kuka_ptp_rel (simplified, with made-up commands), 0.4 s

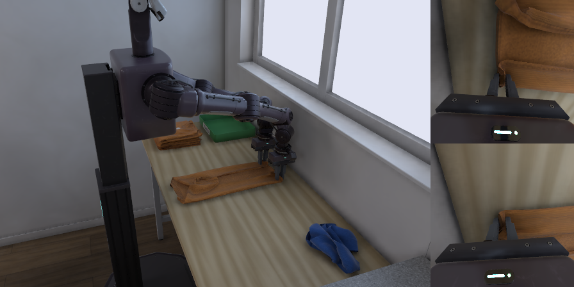R joints 76 -4 -120 31 -64 18 40, 588 -73 15, -4 0 -100, -100 -3 4, 15. L joints 58 0 -48 27 -74 -48 10, 580 75 15, -4 0 -100, -100 -3 4, 14. Torso joints 778. Base. Camera -168 -1279 892, 31 83 -45, 93 -36 -1

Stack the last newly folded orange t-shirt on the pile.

R: PTP_REL {A1 0.51, A2 1.85, A3 1.44, A4 3.75, A5 -0.15, A6 -2.03, A7 1.11}
R: GRIP(6.9)
L: PTP_REL {A1 -1.33, A2 1.22, A3 0.07, A4 3.44, A5 -1.48, A6 -0.52, A7 2.63}
L: GRIP(6.3)
